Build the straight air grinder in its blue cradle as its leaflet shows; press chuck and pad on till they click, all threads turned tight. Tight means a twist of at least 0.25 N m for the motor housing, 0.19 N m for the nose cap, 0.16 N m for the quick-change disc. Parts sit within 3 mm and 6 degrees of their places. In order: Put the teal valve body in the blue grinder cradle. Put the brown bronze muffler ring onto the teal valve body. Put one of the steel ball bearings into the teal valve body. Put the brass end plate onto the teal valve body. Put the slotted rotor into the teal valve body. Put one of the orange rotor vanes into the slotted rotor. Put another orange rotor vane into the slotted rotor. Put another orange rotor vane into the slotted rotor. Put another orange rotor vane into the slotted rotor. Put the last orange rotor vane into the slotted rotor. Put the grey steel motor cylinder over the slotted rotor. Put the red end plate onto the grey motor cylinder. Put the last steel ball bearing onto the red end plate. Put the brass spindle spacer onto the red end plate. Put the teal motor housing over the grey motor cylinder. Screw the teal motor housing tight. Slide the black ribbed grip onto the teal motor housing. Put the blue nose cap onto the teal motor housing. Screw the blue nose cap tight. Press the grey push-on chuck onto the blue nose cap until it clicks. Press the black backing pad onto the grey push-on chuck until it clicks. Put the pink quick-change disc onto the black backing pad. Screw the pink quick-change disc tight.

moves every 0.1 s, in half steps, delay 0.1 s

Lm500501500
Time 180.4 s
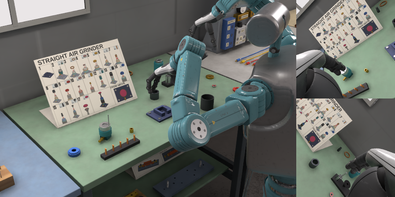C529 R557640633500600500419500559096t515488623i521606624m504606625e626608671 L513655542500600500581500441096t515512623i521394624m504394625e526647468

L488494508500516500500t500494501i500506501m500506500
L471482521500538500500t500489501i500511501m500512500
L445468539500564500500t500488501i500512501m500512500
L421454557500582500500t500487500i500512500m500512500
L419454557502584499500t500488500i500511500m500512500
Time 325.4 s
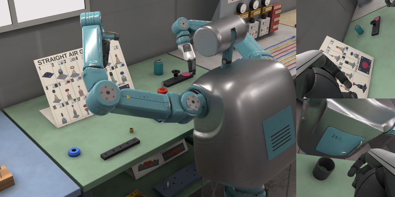C529 R554684648517598501506500400031t516515607i516578608m506543574e611650683 L456643584499600500492500400003t515466624i516440626m506456574e463640507

R582544582e584530511
R582546580e583528505
R582550580502498499500e577528500
R573548570e568526497
R555544553e546520495
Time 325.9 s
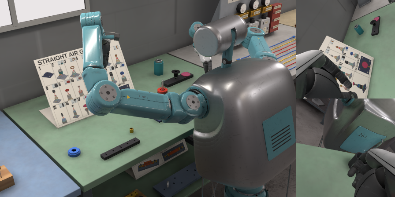C529 R575696669517598501507500400031t516515607i516578608m506543574e632658684 L456643585499600500492500400003t515466624i516440626m506456574e462640507

R532532532
R515516514
R503504503
hold
hold
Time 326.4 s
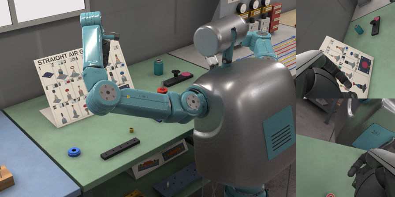C529 R582701675518598501507500400031t516515607i516578608m506543574e635659684 L456643585499600500492500400003t515466624i516440626m506456574e463640507

hold
hold
R498512501t500505499i500495500
R498526501
R499538502499500502500i500495500
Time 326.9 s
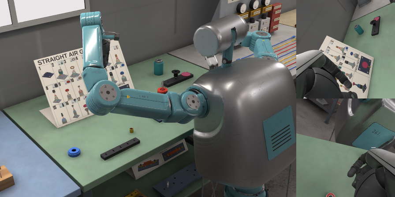C529 R581704675518598501507500400025t516519607i516574608m506543574e635660684 L456643584499600500492500400003t515466624i516440626m506456574e463640507

R499544502t501504500i501495500
R498546501
R500542500i500498500
R500532500t500502500
R500524500t500502500
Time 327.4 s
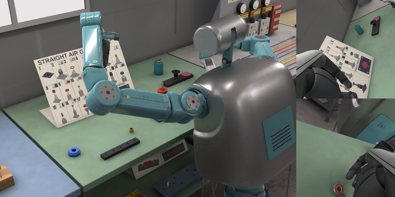C529 R581714675517599501507500400019t517523607i517569608m506543574e635665684 L456643585499600500492500400003t515466624i516440626m506456574e463640507

R500520500t499500499i500498499
R500518500t500501500i500500501
R500512500i500501500
Ri500501500
hold
hold
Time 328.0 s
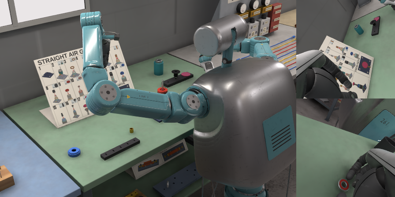C529 R581717675516599501507500400017t517524606i517569607m506543574e635666684 L456643584499600500492500400003t515466624i516440626m506456574e463640507

Rt500505500i500496500
hold
Ri500495500
Ri500496501
Ri500496501
Rt500502501i500495501
